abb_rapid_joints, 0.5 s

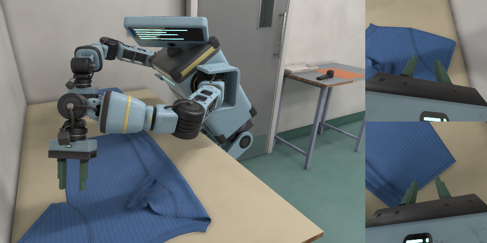R joints 143 12 -103 81 -70 70 1, 571 22 126, 10 22 -97, 91 -42 0, 44. L joints 124 52 -76 69 63 -97 -107, 645 508 127, 18 33 -93, 87 -49 0, 44. Torso joints 294. Base. Camera 607 1160 572, -36 -84 -41, -92 40 0
T_ROB_R: MoveAbsJ [142.9,11.9,-103.2,80.9,-70.5,70.2,0.6], vmax, fine, tool0;
T_ROB_R: g_MoveTo 44.1;
T_ROB_L: MoveAbsJ [123.6,51.8,-75.6,69.1,62.7,-97.3,-106.7], vmax, fine, tool0;
T_ROB_L: g_MoveTo 43.9;
Set_torso [294.1];
Set_base [0.0,0.0,0.0];

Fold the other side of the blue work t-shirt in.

T_ROB_R: MoveAbsJ [142.0,12.1,-103.3,79.8,-71.2,68.8,0.8], vmax, fine, tool0;
T_ROB_L: MoveAbsJ [122.9,51.7,-75.6,68.5,61.4,-93.4,-110.2], vmax, fine, tool0;
Set_base [-0.2,0.0,0.0];
